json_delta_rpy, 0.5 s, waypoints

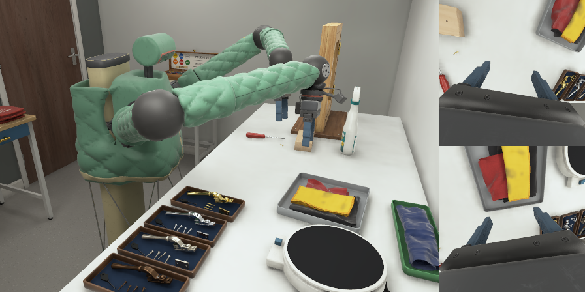R 723 -347 188, 1 -19 -98, -17 -97 18, 88. L 637 -123 186, 11 -20 -97, -20 -96 18, 88. Base. Camera 651 -1322 558, -19 90 -39, 98 21 0

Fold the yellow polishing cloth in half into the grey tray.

{"right": {"position": {"x": -71.7, "y": 21.9, "z": 8.8}, "rotation": {"roll": 5.6, "pitch": 0.4, "yaw": 3.7}, "grip": 0.92}, "left": {"position": {"x": -34.9, "y": 98.2, "z": 9.3}, "rotation": {"roll": 5.3, "pitch": 0.8, "yaw": 4.5}, "grip": 0.93}, "base": {"forward": 0.2, "left": 0.1, "turn_left": 0.0}}
